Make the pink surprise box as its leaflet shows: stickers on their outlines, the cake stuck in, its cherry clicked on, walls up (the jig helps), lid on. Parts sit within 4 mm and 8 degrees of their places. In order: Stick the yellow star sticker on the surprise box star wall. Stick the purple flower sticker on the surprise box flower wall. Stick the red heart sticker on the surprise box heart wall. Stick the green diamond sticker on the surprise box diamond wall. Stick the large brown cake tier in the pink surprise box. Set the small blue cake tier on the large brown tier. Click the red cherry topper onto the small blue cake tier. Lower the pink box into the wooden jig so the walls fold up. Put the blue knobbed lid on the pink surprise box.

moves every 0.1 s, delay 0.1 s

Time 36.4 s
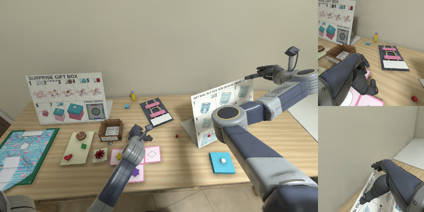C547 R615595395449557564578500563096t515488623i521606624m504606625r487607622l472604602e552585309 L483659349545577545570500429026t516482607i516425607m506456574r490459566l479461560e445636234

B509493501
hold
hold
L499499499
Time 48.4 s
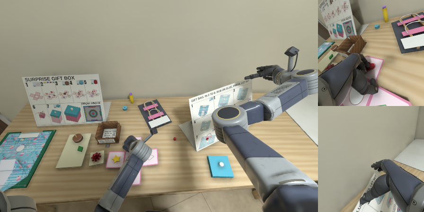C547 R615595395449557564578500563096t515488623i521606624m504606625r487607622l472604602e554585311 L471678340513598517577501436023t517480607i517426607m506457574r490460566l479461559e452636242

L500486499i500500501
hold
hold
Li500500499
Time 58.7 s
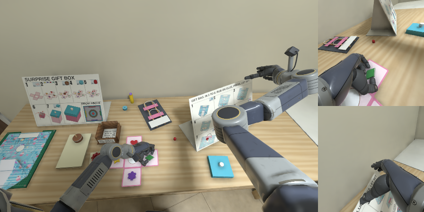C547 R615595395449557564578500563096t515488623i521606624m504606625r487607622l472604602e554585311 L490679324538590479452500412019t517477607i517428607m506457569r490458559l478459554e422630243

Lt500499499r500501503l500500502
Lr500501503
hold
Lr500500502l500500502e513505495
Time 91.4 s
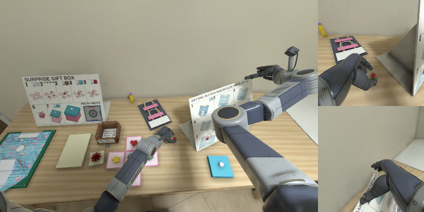C547 R615595395449557564578500563096t515488623i521606624m504606625r487607622l472604602e554585311 L521672351567573511517500401017t515475624i515430626m506457574r490460566l478461560e452636251

hold
L499501499
hold
Lt500496500i500507499
hold
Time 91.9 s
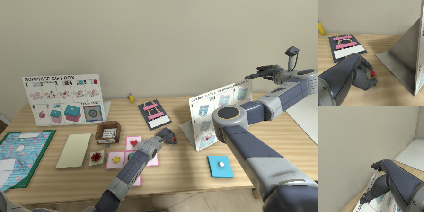C547 R615595395449557564578500563096t515488623i521606624m504606625r487607622l472604602e554585311 L522675351567573512517500401017t515475624i515430626m506457574r490460566l478461560e452636251

Lt500496500
Lt500496500i500504500
Li500503500
Lt500497500i500503500
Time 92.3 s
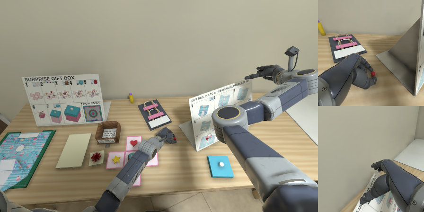C547 R615595395449557564578500563096t515488623i521606624m504606625r487607622l472604602e554585311 L522675351567573512517500402009t515471624i515437625m506457574r490460566l478461560e452636251

Lt500496500i501504500
hold
Lt499500500i500501500
Lt500496498i500504498m500500499r500500499l501500499
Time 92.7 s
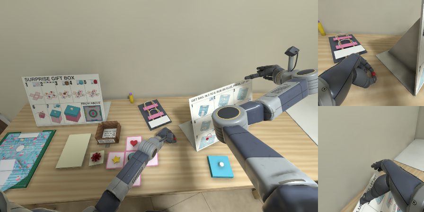C547 R615595395449557564578500563096t515488623i521606624m504606625r487607622l472604602e554585311 L522675352567573512517500402005t515468624i516440626m506457574r490460566l478461560e452636251

Lt501491497i501509497m500500497r500500497l501500497
Lt502488496i502511496
Lt501489497m500500497r500500497
Lt501489497m500500497r500500497l501500497
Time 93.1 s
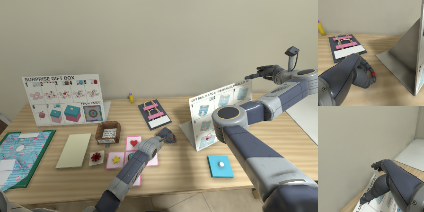C547 R615595395449557564578500563096t515488623i521606624m504606625r487607622l472604602e554585311 L522675351567573512517500402003t515467624i516442625m506456572r490460564l479461557e452636251

Lm500500497
Lm500500497r500500497
Lm500500497r500500497l500500498
hold
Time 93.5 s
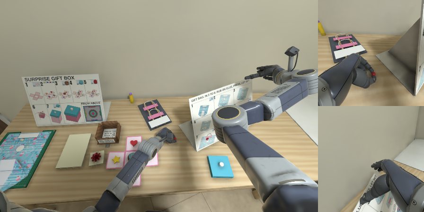C547 R615595395449557564578500563096t515488623i521606624m504606625r487607622l472604602e554585311 L522675351567573512517500402003t515467624i516442625m506456568r490460560l479461554e452636251

Lm500500497r500499497l500499498
L500499499
Lm500500497
Lm500499498r499499499l500499499
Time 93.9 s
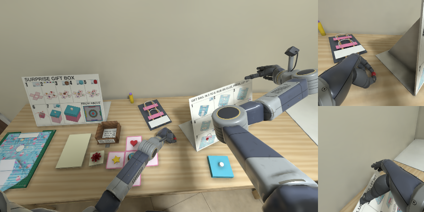C547 R615595395449557564578500563096t515488623i521606624m504606625r487607622l472604602e554585311 L522675351567573512517500402003t515467624i516442625m507456565r490460557l479460552e452636251

L500499500
Lt502491498i501507498m500499499r500499499
L499499499t501496499i500503499r500498499l500499500
L499496499m500500501r500499500l500500501
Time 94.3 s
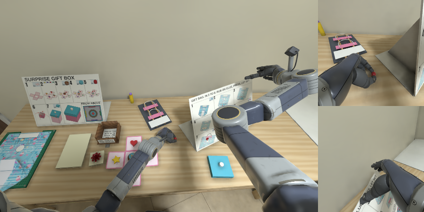C547 R615595395449557564578500563096t515488623i521606624m504606625r487607622l472604602e554585311 L522675352567573512517500401004t515467624i516441625m507455563r490459557l478459551e452636251

L498491499m500501502r500499501
L495483497r500500502
L488477493
L474476487
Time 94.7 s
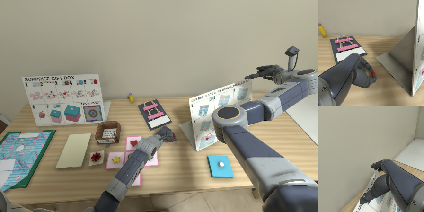C547 R615595395449557564578500563096t515488623i521606624m504606625r487607622l472604602e554585311 L520670351567573512517500402004t516467624i516441625m507456565r490458558l478459552e452636251

L461478481t501495499m500500501l501500501
L454483478t501494498i501506498
L452488477t501493498i501507498m500499500r500500499l501500500
L452491477t501492498i501508498m500499498l500500499
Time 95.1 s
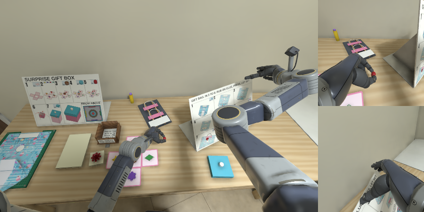C547 R615595395449557564578500563096t515488623i521606624m504606625r487607622l472604602e554585311 L504661343567573512518500402004t516467624i516441625m507456566r490458558l479459553e449636239

L452494477t500490497i501509497r500499498l500499498
L451496477t501489497i502510497m500500498
L451498477
L451500477
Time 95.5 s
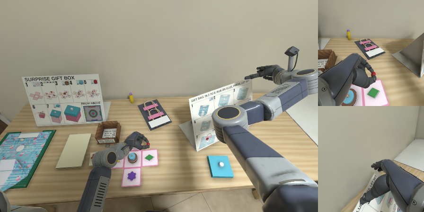C547 R615595395449557564578500563096t515488623i521606624m504606625r487607622l472604602e554585311 L483659333567573512518500402004t516467624i516441625m507455563r490457557l478458551e450634225

L452501477i501511496
L457501479e504496490
L465502483
L480502490
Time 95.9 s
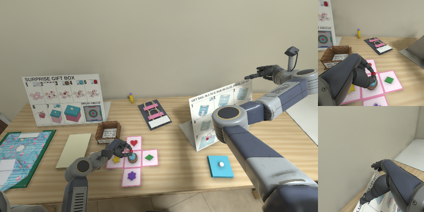C547 R615595396449557564578500563096t515488623i521606624m504606625r487607622l472604602e554585311 L464659323567573512517500402003t516467624i516441625m507455563r490457557l478458551e453632217

Lt501491497i501508497r499500499
L499500499t501495499i501505499
Lt500496499i500503499m500500501r500501501l500501501
L501500500m500500502r500501502
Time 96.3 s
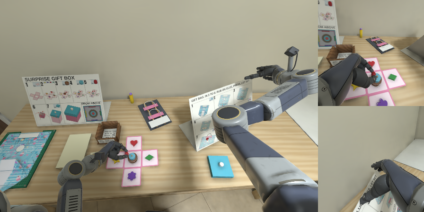C547 R615595396449557564578500563096t515488623i521606624m504606625r487607622l472604602e554585311 L461660322567573512517500401004t516467624i516441625m507455563r490457556l478458551e454631216

L506502500m500500503l501501502
L512505501i501505499
L512506500
L509506500500500501500
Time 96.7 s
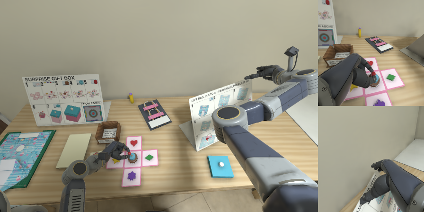C547 R615595396449557564578500563096t515488623i521606624m504606625r487607622l472604602e554585311 L464661322567573512517500401004t515467624i516440625m507455566r490458558l479459553e453631216

L505504500
L501503499
L500503499
L499503499
